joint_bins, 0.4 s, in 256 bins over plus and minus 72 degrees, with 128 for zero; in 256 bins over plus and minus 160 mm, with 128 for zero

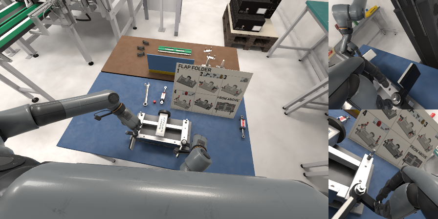R joints -37 17 -43 116 -46 -60 70, 305 -139 84, 0 0 -100, 93 -37 0, 0, tips 16 35 124, 24 55 126, 6 43 74, -13 40 66. L joints 28 67 -61 112 103 -59 -86, 362 186 115, -2 -5 -100, 47 88 -6, 11, tips 16 -27 123, 25 -66 125, 6 -43 75, -13 -41 67. Torso joints 889. Base. Head 4 60. Camera 117 5 777, 50 3 -87, 7 -100 0

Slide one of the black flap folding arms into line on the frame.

129 130 128 129 131 129 125 0 129 135 126 128 121 126 128 128 124 128 128 125 128 128 128 128 128 128 128 32 128 128 128 128 128 128 128 128 128 128 128 128 128 128 128 128 128 128
